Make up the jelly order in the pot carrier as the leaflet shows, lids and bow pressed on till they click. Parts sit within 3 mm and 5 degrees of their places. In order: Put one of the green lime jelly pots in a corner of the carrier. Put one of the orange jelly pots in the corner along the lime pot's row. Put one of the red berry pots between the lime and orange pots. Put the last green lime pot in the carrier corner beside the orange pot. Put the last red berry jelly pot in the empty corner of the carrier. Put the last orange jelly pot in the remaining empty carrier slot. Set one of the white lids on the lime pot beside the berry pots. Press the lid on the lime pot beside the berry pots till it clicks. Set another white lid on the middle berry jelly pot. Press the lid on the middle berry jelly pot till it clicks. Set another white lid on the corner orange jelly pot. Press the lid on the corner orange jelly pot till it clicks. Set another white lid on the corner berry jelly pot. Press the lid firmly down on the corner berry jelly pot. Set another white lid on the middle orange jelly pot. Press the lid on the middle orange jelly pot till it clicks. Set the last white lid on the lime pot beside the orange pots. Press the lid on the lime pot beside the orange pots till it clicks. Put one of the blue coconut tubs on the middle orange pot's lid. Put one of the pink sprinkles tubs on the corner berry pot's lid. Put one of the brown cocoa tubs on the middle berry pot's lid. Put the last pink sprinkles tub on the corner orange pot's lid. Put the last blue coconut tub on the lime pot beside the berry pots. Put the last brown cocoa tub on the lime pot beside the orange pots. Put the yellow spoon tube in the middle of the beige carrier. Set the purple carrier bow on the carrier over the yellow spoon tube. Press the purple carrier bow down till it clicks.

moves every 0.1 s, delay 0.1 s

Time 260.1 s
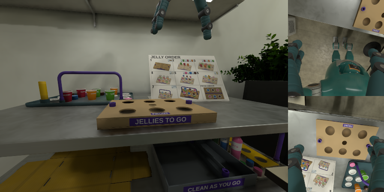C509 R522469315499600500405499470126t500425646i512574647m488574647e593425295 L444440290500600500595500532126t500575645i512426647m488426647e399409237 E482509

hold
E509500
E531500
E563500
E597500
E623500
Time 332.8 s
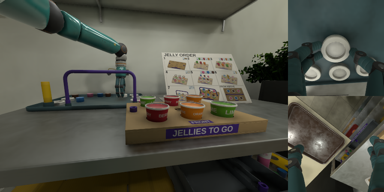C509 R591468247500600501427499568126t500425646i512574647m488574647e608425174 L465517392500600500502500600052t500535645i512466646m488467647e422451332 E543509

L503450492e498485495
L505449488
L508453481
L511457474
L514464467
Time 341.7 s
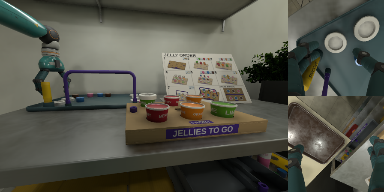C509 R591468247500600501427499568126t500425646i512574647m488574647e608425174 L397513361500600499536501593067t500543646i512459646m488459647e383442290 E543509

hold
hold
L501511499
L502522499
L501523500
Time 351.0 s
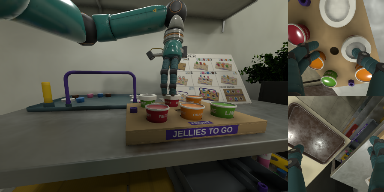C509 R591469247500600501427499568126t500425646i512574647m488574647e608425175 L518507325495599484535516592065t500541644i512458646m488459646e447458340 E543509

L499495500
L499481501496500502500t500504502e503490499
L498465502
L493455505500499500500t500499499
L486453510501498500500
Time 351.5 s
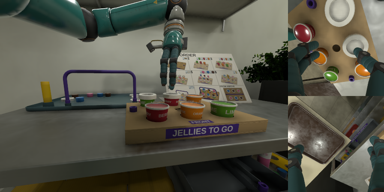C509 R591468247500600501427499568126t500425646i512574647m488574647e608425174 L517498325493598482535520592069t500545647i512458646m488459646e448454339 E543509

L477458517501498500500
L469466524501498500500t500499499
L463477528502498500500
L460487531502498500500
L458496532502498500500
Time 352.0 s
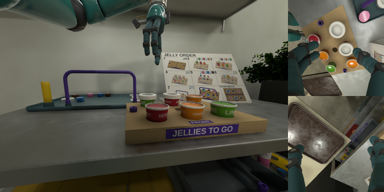C509 R591468247500600501427499568126t500425646i512574647m488574647e608425174 L503478335495599484532517593067t500543646i512458646m488459646e437447336 E543509

L457502532502498500500
L457505532502498500500
L456507531502498500500
L456507530503498500500
L455507529503498500500
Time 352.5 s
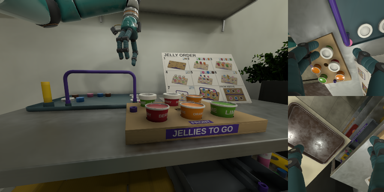C509 R591468247500600501427499568126t500425646i512574647m488574647e608425174 L480479352496599487528514595067t500543645i512458646m488459646e419447330 E543509

L455507528
L454508526502499500500
L453508525503498500500
L452508524503498500500
L451508521502498500500
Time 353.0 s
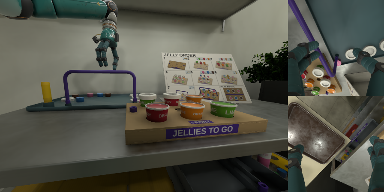C509 R591468247500600501427499568126t500425646i512574647m488574647e608425174 L455483367497599490525510596067t500543645i512458646m488459646e407445322 E543509

L450508519502498500500
L450508517503498500500e485498486
L449509514503498500500
L449510511502498499500
L448512509502498500500
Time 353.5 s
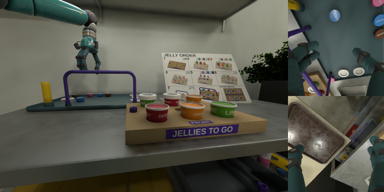C509 R591469247500600501427499568126t500425646i512574647m488574647e608425174 L428488377498600494522506597067t500543645i512458646m488459646e398443314 E543509

L450515508503498500500
L451520508503498500500
L456527507502498500500
L463536506502498500500
L474539504502498500500
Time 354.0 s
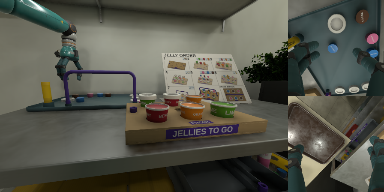C509 R591469247500600501427499568126t500425646i512574647m488574647e608425174 L402498381500600497518503598067t500543645i512458646m488459646e394442309 E543509

L485537502502499500500
L494527500
L499512500501499500500
hold
hold
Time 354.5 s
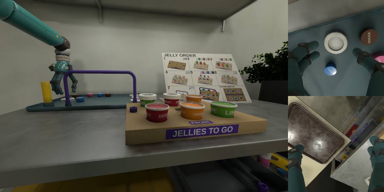C509 R591469247500600501427499568126t500425646i512574647m488574647e608425174 L394513382500600500516500599067t500543645i512458646m488459646e394443309 E543509

L500511500
L500522500e500506503
L500523500
L501517501
L500510500
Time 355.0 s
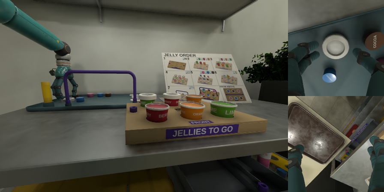C509 R591469247500600501427499568126t500425646i512574647m488574647e608425174 L394520382500600500516500599067t500543645i512458646m488459646e394445310 E543509

hold
hold
hold
Lt500495500i500505500m500505500
hold
Lt500495500i500505500m500505500
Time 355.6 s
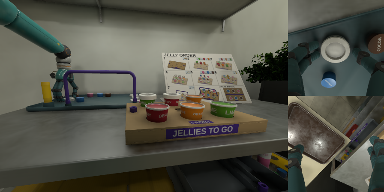C509 R591468247500600501427499568126t500425646i512574647m488574647e608425174 L394523382500600500516500599063t500540645i512460646m488461646e394445310 E543509

Lt500495500i500505500m500505500
Lt500495500i500505500m500505500
Lt500495500i500505500m500505500
Lt500498500i500501500m500501500
Lt500493499i500504500m500505500
Lt500487498i500508499m500509499
Lt500486497i500510498m500510498
L501493500t500485497i500511498m500512498
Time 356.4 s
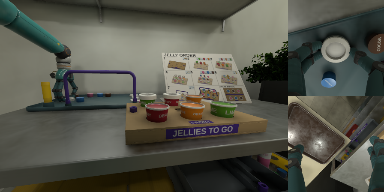C509 R591468247500600501427499568126t500425646i512574647m488574647e608425174 L394523382500600500516500599052t500535646i512466646m488465647e394445310 E543509

L502479500
L507466499
L516458499
L528458499
L537462499
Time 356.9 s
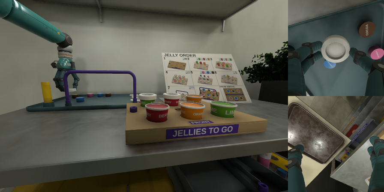C509 R591468247500600501427499568126t500425646i512574647m488574647e608425174 L399507382500600500516500599052t500534646i512466646m488465647e393443308 E543509

L544470498
L549476498
L551481498
L553486497
L554489496
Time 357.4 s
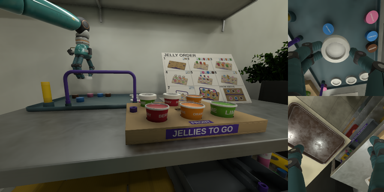C509 R591468247500600501427499568126t500425646i512574647m488574647e608425174 L424493381500600500516500599052t500534646i512466646m488465647e397442311 E543509

L554490495
L553490494
L553490492
L553490489
L552490487
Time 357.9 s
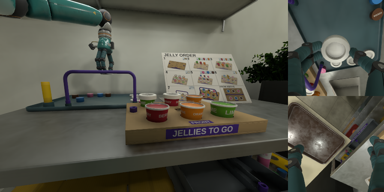C509 R591468247500600501427499568126t500425646i512574647m488574647e608425174 L453487377499600500516500599052t500534646i512466646m488465647e405445321 E543509

L552490485e525501516
L551491484e527501516
L551490482e529500515
L550492480499500500500e530502514
L550491479
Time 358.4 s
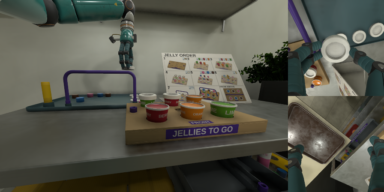C509 R591469247500600501427499568126t500425646i512574647m488574647e608425174 L481482369499600501516500599052t500534646i512466646m488465647e420447330 E543509

L549492478
L548491476
L548491475
L548492474e536489503
L548493474e536483499
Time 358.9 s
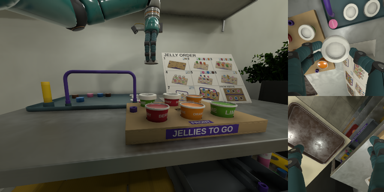C509 R591468247500600501427499568126t500425646i512574647m488574647e608425174 L507477356499600500516500599052t500534646i512466646m488465647e439447336 E543509

L547495474e537486498
L547500474e539493498
L545508474e538499498
L543520476e535505498
L536531480
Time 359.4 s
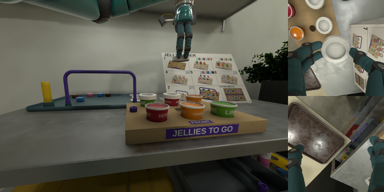C509 R591468247500600501427499568126t500425646i512574647m488574647e608425174 L533478342499600500516500599052t500534646i512466646m488465647e460441336 E543509

L527541485
L517544490
L509541495
L503529499
L500513499
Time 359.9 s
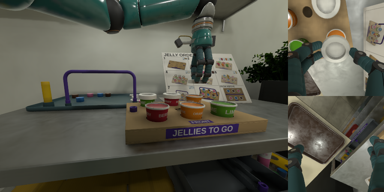C509 R591468247500600501427499568126t500425646i512574647m488574647e608425174 L543499337499600500516500599052t500534646i512466646m488465647e470449336 E543509

hold
hold
hold
L497507502
L495515503
L495517502
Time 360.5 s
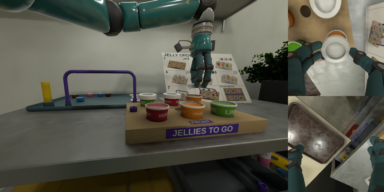C509 R591468247500600501427499568126t500425646i512574647m488574647e608425174 L543501337500600500516500599052t500534646i512466646m488465647e469451337 E543509

L498515501
L500512500
L500510500
L500505500
hold
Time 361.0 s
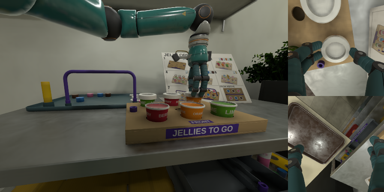C509 R591468247500600501427499568126t500425646i512574647m488574647e608425174 L542509337500600500516500599052t500534646i512466646m488465647e468455338 E543509

hold
Lt500489498i500508499m500509499
Lt500496500i500503500m500503500
Lt500501500i500499500m500499500
Lt500502500i500498500m500498500
Lt500503500i500497500m500497500
Lt500504500i500496500m500496500
Lt500507500i500494500m500494500
Lt500505500i500496500m500496500
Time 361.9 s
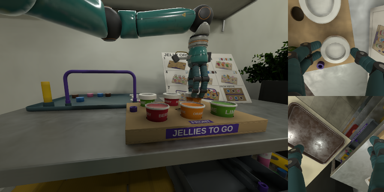C509 R591468247500600501427499568126t500425646i512574647m488574647e608425174 L542509337500600500516500599059t500538646i512463646m488462647e468455338 E543509

Lm500498500
hold
L500499500499500500500
L500491499496500500500
L499484497492500501500
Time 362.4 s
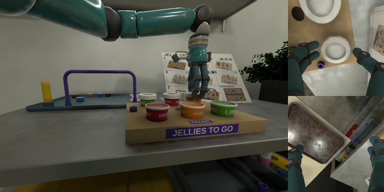C509 R591468247500600501427499568126t500425646i512574647m488574647e608425174 L542509337500600499516501599067t500543646i512459646m488458647e468455338 E543509

L498484490487500502500
L497490482485500503500
L497498480490500502500
L497504482
L498509489499500500500
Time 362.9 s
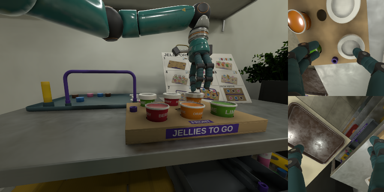C509 R591468247500600501427499568126t500425646i512574647m488574647e608425174 L541504329497598480516520597067t500543646i512459646m488458647e469455338 E543509

L499512495
L500513498
L499516498
L499516498
Lt500500501
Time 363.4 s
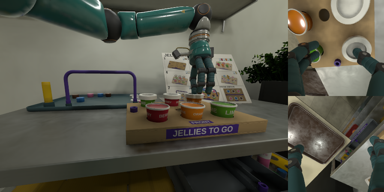C509 R591468247500600501427499568126t500425646i512574647m488574647e608425175 L540506328498598482515518597067t500542645i512459646m488458647e468456339 E543509

hold
hold
L500501499t500501502
L499488501e503492498
L495474506497502501500
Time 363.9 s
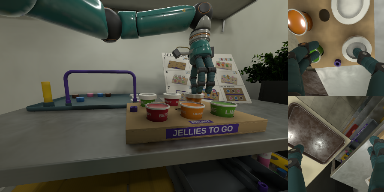C509 R591469247500600501427499568126t500425646i512574647m488574647e608425174 L540506327497598482515518597067t500543646i512459646m488458647e468456338 E543509

L488463511500504499500
L477469519501505499500t500500499
L469473528502505499500
L464480534502506499500
L462483535503506499500
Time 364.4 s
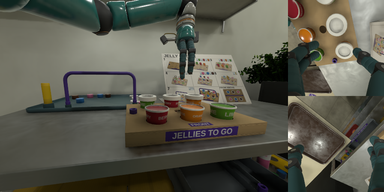C509 R591470246500600501427499568126t500425646i512574647m488574647e608425174 L529491337497599483523517596067t500543646i512459646m488458647e460450338 E543509

L462485534503506500500
L462485534503506500500
L462486535503506499500
L462485535503506499500
L462485535503506499500
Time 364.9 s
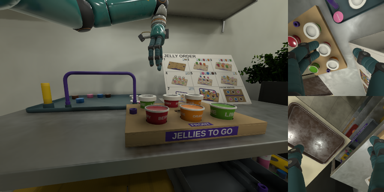C509 R591470246500600501427499568126t500425646i512574647m488574647e608425174 L508483356497599489534512593067t500543645i512459646m488458647e445447337 E543509

L463488534503506499500
L465503531503505500500
L470520527503506500500
L479537519504506499500
L488548511504506499500
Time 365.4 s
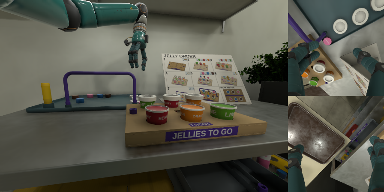C509 R591470246500600501427499568126t500425646i512574647m488574647e608425174 L490485372498600494545506589067t500543645i512459646m488458647e434448335 E543509

L493552505503506499500
L496552503503506499500
L498546501503505499500e491507498
L499536500502504499500
L500520500
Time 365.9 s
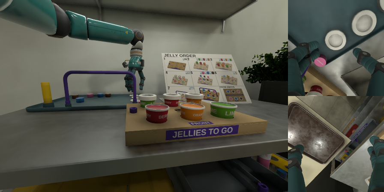C509 R591469247500600501427499568126t500425646i512574647m488574647e608424174 L487510375499600499554501584067t500543645i512459646m488458647e426453334 E543509

hold
hold
hold
L499511500
L498521499
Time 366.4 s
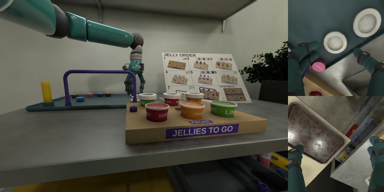C509 R591468247500600501427499568126t500425646i512574647m488574647e608425174 L487513375500600500555500584067t500543645i512459646m488458647e425454334 E543509

L499523499
L500517500
L500510500
hold
hold
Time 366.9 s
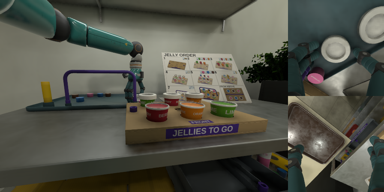C509 R591468247500600501427499568126t500425646i512574647m488574647e608425174 L487522375500600500555500584067t500543645i512459646m488458647e425456335 E543509

hold
Lt500495500i500505500m500505500
hold
Lt500495500i500505500m500505500
Lt500495500i500505500m500505500
Lt500495500i500505500m500505500
Lt500495500i500505500m500505500
Lt500498500i500501500m500502500
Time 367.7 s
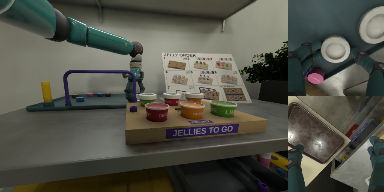C509 R591468247500600501427499568126t500425646i512574647m488574647e608425174 L487522375500600500555500584054t500537646i512465647m488465647e425456335 E543509

Lt500493499i500505499m500505499
Lt500487497i500509498m500509498
Lt500486497i500510498m500510498
L500493500t500485497i500511498m500511498
L500480500
L501466500t500486497
L501456499
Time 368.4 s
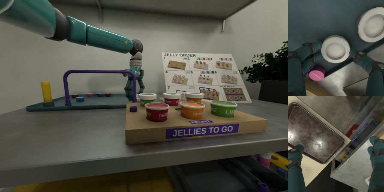C509 R591468247500600501427499568126t500425646i512574647m488574647e608425174 L487519375500600500555500584052t500535645i512466646m488466647e425455334 E543509

L501451497
L501449495500500500500
L503449492
L505450488e506485498
L508460478
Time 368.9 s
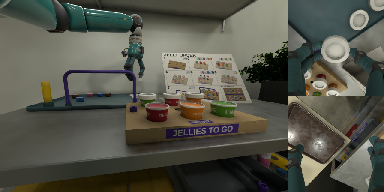C509 R591468247500600501427499568126t500425646i512574647m488574647e608425174 L488492373500600500555500584052t500535645i512466646m488466647e426449333 E543509

L512476465
L514490456
L514496452
L513498450
L512499449
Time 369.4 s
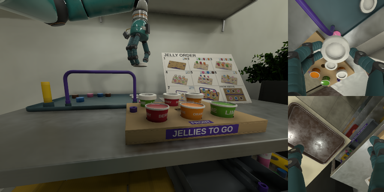C509 R591469247500600501427499568126t500425646i512574647m488574647e608425174 L494481354500600501555500584052t500535645i512466646m488466647e426445332 E543509

L512500449
L512500449
L512500449
L512500449e514492502
L512502450
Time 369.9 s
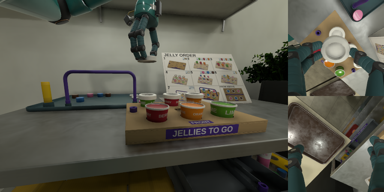C509 R591469247500600501427499568126t500425646i512574647m488574647e608425174 L500480326500600501555499584052t500535645i512466646m488466647e429443333 E543509

L512507451
L510519458
L507534470
L504541482
L501538491
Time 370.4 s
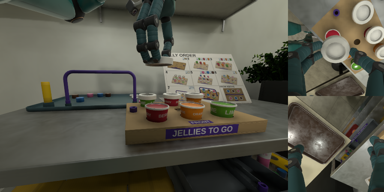C509 R591468247500600501427499568126t500425646i512574647m488574647e608425174 L505489303500600501555499584052t500535645i512466646m488466647e440442335 E543509

L500527497
L500512500
hold
hold
L500500500
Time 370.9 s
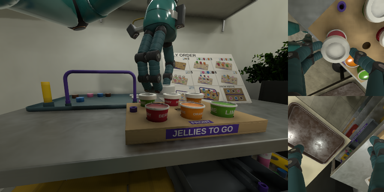C509 R591468247500600501427499568126t500425646i512574647m488574647e608425174 L506500301500600500555500584052t500535645i512466646m488466647e441446337 E543509

L500501500
L497508502
L495515504
L496517504e492503500
L498516502
L500514500
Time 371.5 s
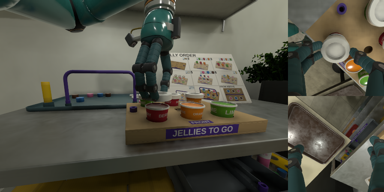C509 R591468247500600501427499568126t500425646i512574647m488574647e608425174 L504505302500600500555500584052t500535645i512466646m488466647e439448337 E543509

L500511500
L500506500
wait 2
Lt500493499i500505499m500506499
Lt500499500i500500501m500500501
Lt500501500i500499500m500498500
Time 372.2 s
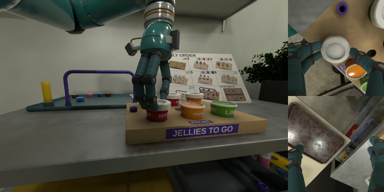C509 R591468247500600501427499568126t500425646i512574647m488574647e608425174 L504509302500600500555500584053t500536645i512466646m488465647e439449337 E543509

Lt500503500i500497500m500497500
Lt500504500i500496500m500496500
Lt500506500i500494500m500495500
hold
hold
Lt500501500
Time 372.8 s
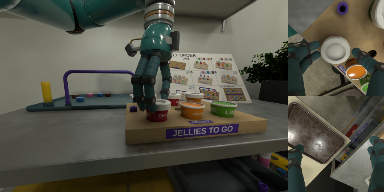C509 R591468247500600501427499568126t500425646i512574647m488574647e608425174 L504510302500600500555500584066t500542645i512460646m488460647e439449337 E543509

hold
L500495500498500501500
L500486499495500503500
L497482494491500506500
L492486487487500508500
L489494483489500507500
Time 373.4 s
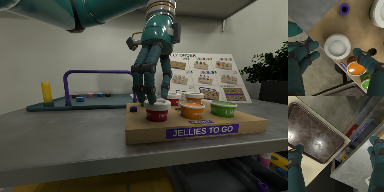C509 R591468247500600501427499568126t500425646i512574647m488574647e608425174 L504505301495600493554509583067t500543645i512459646m488459647e439448337 E543509

L488502483494500504500
L491508487
L495511493
L498512497
L499514498
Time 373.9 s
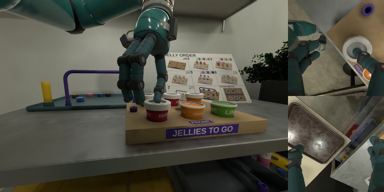C509 R591468247500600501427499568126t500425646i512574647m488574647e608425174 L499506294489598483554520582066t500542645i512459646m488459647e439449337 E543509

L499515498t500501501
Lt500502502
L498514497t500503503
Lt500504503
hold
